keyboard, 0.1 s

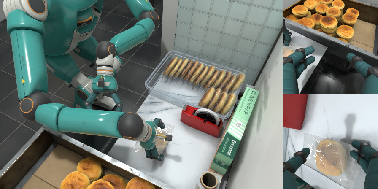R 48 719 408, 39 87 29, -18 39 -90, 89, tips 0 -54 145, 12 53 147, -12 50 147. L -151 643 463, -5 65 -76, -100 -1 6, 70, tips 0 44 146, 12 -43 147, -12 -43 147. Camera 1258, -2 75 66, 100 2 0

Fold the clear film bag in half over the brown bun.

R> a1 s1 k1 z2 L> x1
